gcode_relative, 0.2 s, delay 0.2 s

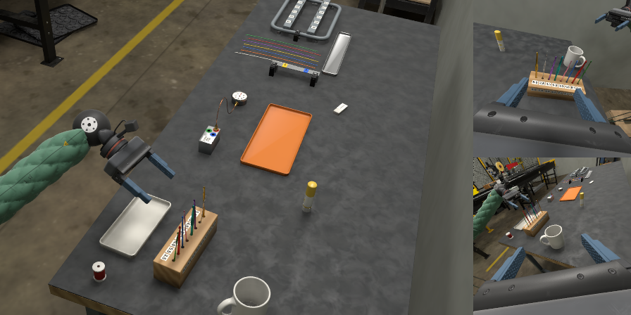R 624 -7 210, 8 92 -38, 99 -10 -5, 110. L 493 476 157, 62 -65 -44, -72 -69 0, 89. Camera 318 -435 1068, 28 70 -66, 95 -30 8

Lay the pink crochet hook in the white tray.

T1 G91 G1 X0.0 Y0.1 Z0.0
T2 G91 G1 X1.8 Y-27.8 Z3.0 A0.3 B-0.3 C1.9 S29.9
